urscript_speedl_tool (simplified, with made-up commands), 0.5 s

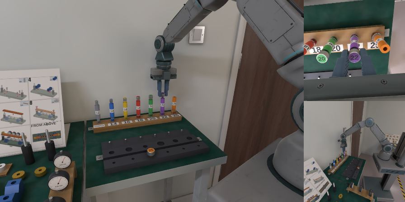R 54 265 806, 0 100 0, 95 0 31, 20. Base. Camera 392, 0 35 94, 100 -1 0

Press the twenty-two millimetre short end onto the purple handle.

speedl(in_tool([0.000, 0.001, 0.000, 0.00, 0.00, 0.00]), a=5)
rq_move(230)
set_base([0.000, 0.000, 0.000])
